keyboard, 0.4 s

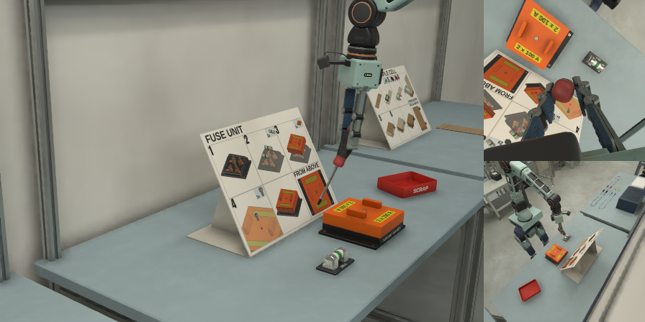R 254 347 1370, -7 100 -1, 23 1 -97, 33. Base. Camera 610, 1 29 96, 100 -2 0

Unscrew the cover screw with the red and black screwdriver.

> d40 r6 w46 i2 e10 l12 x33
